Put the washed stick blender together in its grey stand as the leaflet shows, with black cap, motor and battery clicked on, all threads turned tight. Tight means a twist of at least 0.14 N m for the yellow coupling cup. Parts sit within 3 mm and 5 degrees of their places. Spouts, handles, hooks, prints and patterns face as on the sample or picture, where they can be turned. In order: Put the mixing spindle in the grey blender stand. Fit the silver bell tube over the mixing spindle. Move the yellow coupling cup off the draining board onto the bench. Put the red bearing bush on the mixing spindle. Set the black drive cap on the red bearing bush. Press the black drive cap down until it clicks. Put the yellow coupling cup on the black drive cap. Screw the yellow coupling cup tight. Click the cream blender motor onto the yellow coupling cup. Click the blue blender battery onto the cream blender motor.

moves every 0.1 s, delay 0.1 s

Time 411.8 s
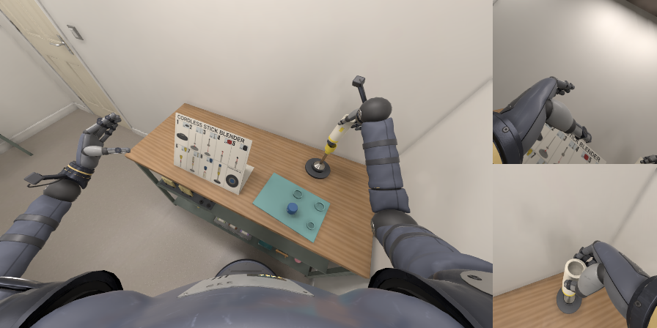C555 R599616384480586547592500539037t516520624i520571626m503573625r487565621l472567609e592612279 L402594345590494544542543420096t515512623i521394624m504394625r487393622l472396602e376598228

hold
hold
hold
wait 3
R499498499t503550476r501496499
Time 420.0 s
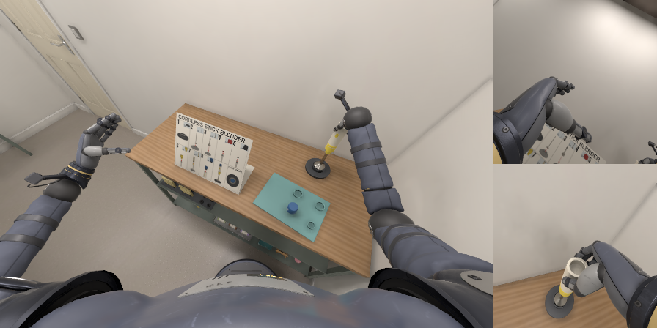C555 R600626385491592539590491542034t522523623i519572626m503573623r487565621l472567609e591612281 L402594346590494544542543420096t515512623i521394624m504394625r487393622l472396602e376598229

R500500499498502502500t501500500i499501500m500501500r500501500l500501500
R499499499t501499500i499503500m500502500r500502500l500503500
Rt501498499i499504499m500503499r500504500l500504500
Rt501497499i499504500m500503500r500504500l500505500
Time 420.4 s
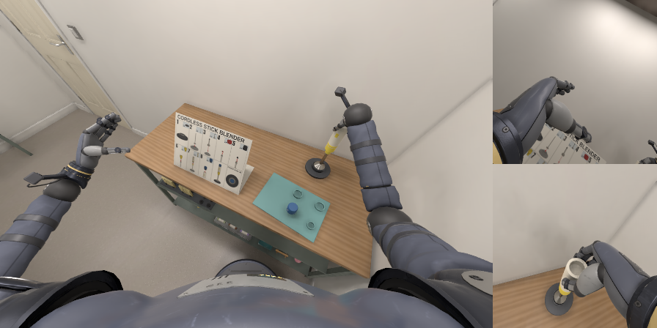C555 R599625384491592537592493540039t523520624i520574626m503576624r487566621l472569609e590612281 L402593345590494544542543420096t515512623i521394624m504394625r487393622l472396602e376598228

Rt497487500i499511500m501513501r500514500l500516500
Rt494489501i500509500r500514500
Rt494494501i501504500m501507501r501511500
Rt495499500m501499500
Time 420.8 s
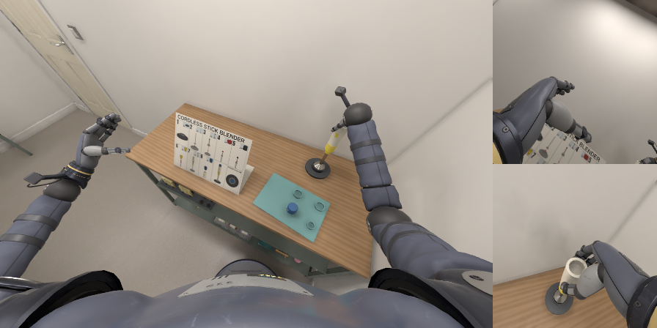C555 R599625384490592537592494539060t520510624i519584626m503587625r487579621l472584610e590612281 L402594345590494544542543420096t515512623i521394624m504394625r487393622l472396602e376598228

Rt497501500m500495500
hold
hold
R501501500i501499499
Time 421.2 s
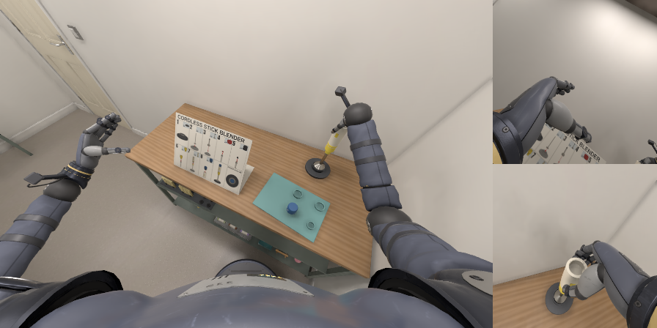C555 R599625384490592537592494539059t515510624i520584626m504584625r488583621l472586609e590612281 L402594345590494544542543420096t515512623i521394624m504394625r487393622l472396602e376598228

hold
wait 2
Rt500506500i500494500m500495500r500495500l501496500
hold
Rm500495500r500495500l500496500
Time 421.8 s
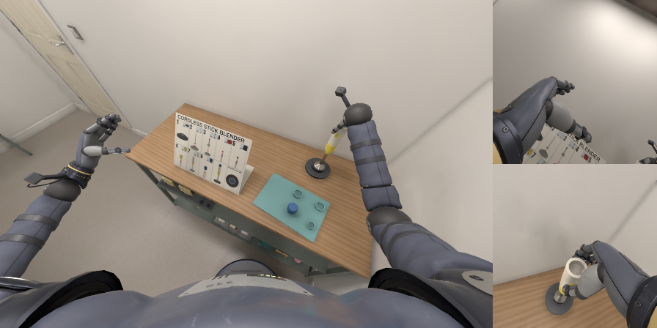C555 R599625384490592537592494539056t515511624i521582625m504582625r488582621l472585609e590612281 L402594345590494544542543420096t515512623i521394624m504394625r487393622l472396602e376598228

Rt500504500i500495500m500495500r500495500l500496500
Rt500504500m500495500r500495500l500496500
Rt500504500i500496500m500495500r500495500l500496500
Rt500499500i500501500m501500500r500495500l500496500
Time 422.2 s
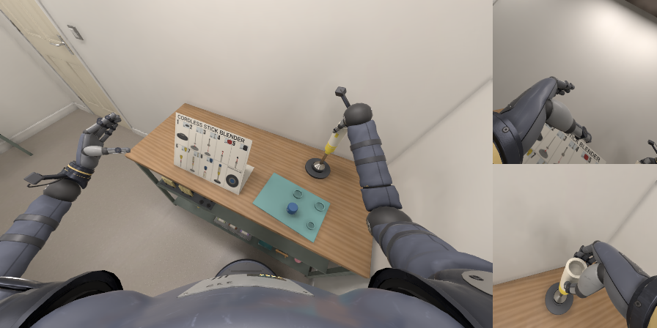C555 R599625384490592537592494539043t515517624i521575625m504576625r488575621l473579609e590612281 L402594345590494544542543420096t515512623i521394624m504394625r487393622l472396602e376598228

Rt500509499i500496500m500499500l500495500
Rt501519497i499491499m500496499
Rt502525494i499487497m500493498
hold
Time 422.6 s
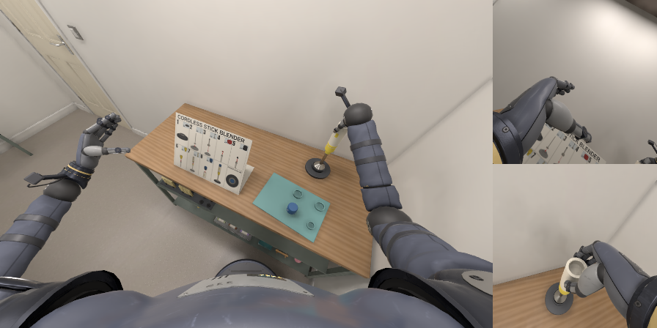C555 R599625384490592537592494539040t515520624i521574625m504576625r488570621l473573609e590612281 L402594345590494544542543420096t515512623i521394624m504394625r487393622l472396602e376598228

Rt502521495i500486497m501490498r500497500l500497500
Rt501516497i500488498m501491498
hold
Ri499489498m500492498
hold
R500500500500499500500
R500500500500497500500
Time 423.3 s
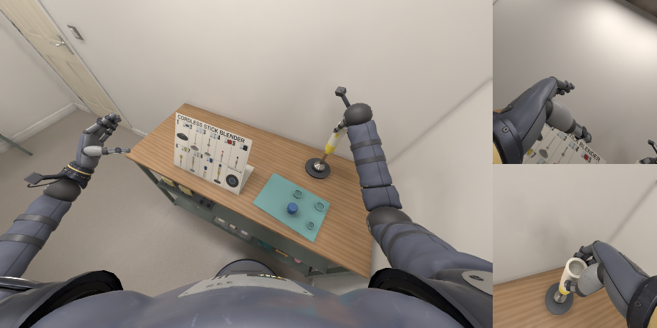C555 R599625384490593537592494539039t515520624i521573625m504575625r488568621l472570609e590612281 L402594345590494544542543420096t515512623i521394624m504394625r487393622l472396602e376598228

R500500500500495500500
R501500500500494500500
R501499500501493500500
R500499500501492500500t500519496e510497494
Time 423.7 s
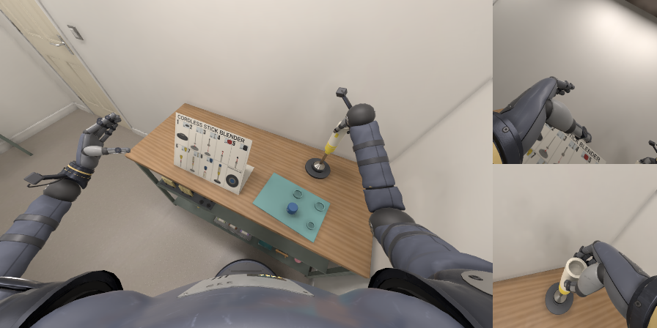C555 R599625384488593536589494545039t516520624i521573625m504574625r488568621l472570609e591612280 L402594345590494544542543420096t515512623i521394624m504394625r487393622l472396602e376598228

R500499500500492500500t500522495i500487498
R501499499500492500500
R501499499500492500500t500524494i499486497m501492498
R500499500500492500500t500525493m501491498
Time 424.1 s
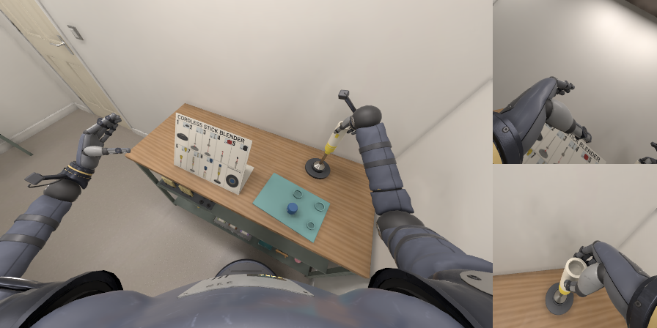C555 R599626384484592534583494556039t516520624i522573626m504574625r488568621l472570609e595611278 L402594345590494544542543420096t515512623i521394624m504394625r487393622l472396602e376598228

R500498500500492500500
R501498500500492500500t500521495i500487497m500492498
R501498500501493500500t501523494i500486497m500491498
R501498499501495500500t501525493
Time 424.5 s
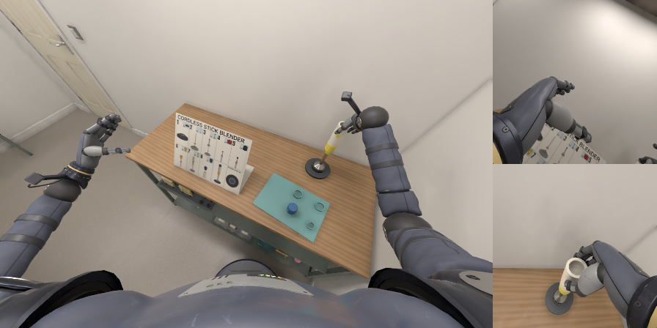C555 R599626384480593532575494565039t515520624i521573626m504575625r488568621l472570609e598610276 L402594345590494544542543420096t515512623i521394624m504394625r487393622l472396602e376598228

R500498499500496500500
hold
hold
hold
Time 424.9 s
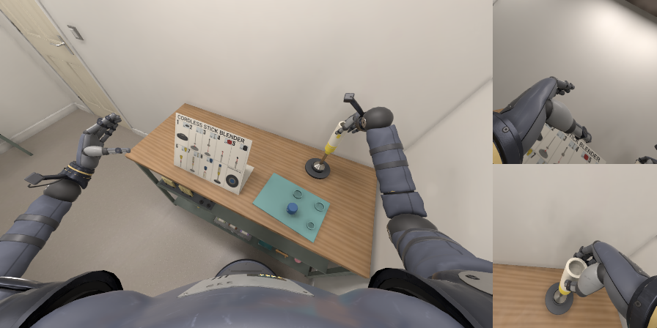C555 R599625384478592531571494570038t515521624i521573626m503575626r488568621l472570609e599609275 L402594345590494544542543420096t515512623i521394624m504394625r487393622l472396602e376598228

R500500500t500513498i500492499m501495499
R500501499t501500500i500499500m500499500
Rt500499500i500501500m500501500r500502500l500502500
Rt500498500i500503500m500503500r500503500l500503500
Rt500497500i500504500m500504500r500505500l500505500
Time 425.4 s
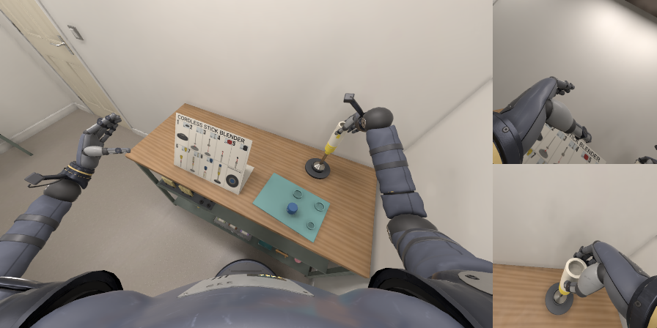C555 R599626384478592531571494570042t516518625i522575626m503576626r488569621l472571609e599610275 L402594345590494544542543420096t515512623i521394624m504394625r487393622l472396602e376598228

Rt500492500i500507500m500507500r500512500l500512500
Rt499492500i500507500r500513500l500513500
Rt499495500
hold
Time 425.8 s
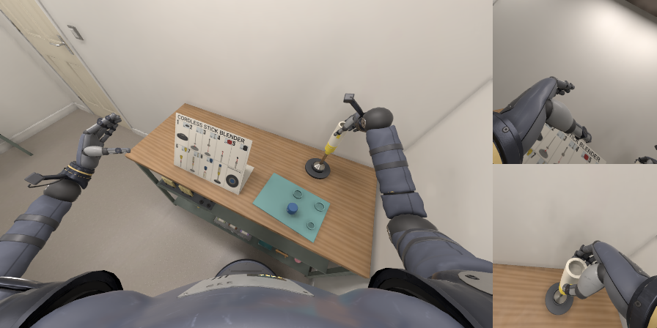C555 R599626384478592531571494570057t515511625i522582626m503583626r488582621l472585610e599610275 L402594345590494544542543420096t515512623i521394624m504394625r487393622l472396602e376598228

hold
R502496498i499500500
R504490495t500496500i499504500m501504500r500504500l500504499
R507482489t500495500i500506500m501506500r500506500l501503500
R509476485
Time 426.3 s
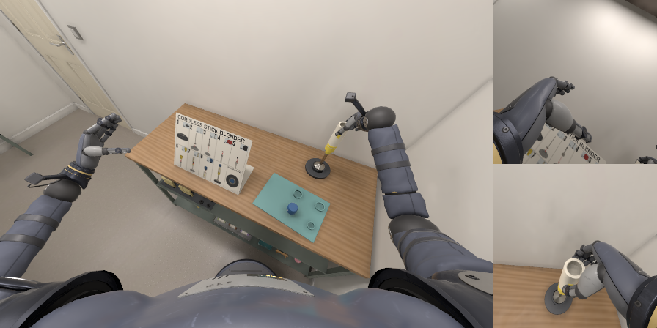C555 R600624383478592531571494570060t515509625i521584626m504584626r488585621l472587609e600609275 L402594345590494544542543420096t515512623i521394624m504394625r487393622l472396602e376598228

R507477483500501500500l500501500
R500481482l500502499
R489489480500502501500
R480497479500504501500
